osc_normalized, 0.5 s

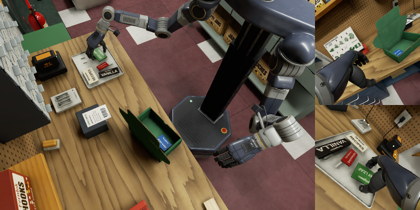R 454 -579 902, 2 0 -100, 100 -2 2, 69, tips 15 5 125, 23 88 126, 6 89 126, -10 40 66, -22 39 59. L 448 268 1083, 13 -21 -97, -95 26 -18, 60, tips 15 -9 124, 21 -84 125, 4 -84 125, -13 -85 121, -28 -87 109. Base. Camera 827 245 1899, -35 -32 -88, -73 68 5

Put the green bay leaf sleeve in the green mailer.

[-0.003, -0.001, -0.025, 0.000, 0.000, 0.000, -0.26, 0.002, 0.026, -0.001, 0.000, -0.022, 0.001, 0.000, -0.032, 0.000, 0.000, 0.000, 0.000, 0.000, 0.000, 0.000, 0.000, 0.002, 0.000, 0.000, 0.000, 0.000, -0.25, 0.000, 0.000, 0.000, 0.000, 0.000, 0.000, 0.000, 0.000, 0.000, 0.000, 0.000, 0.000, 0.000, 0.000, 0.000, 0.000, 0.000, 0.000]
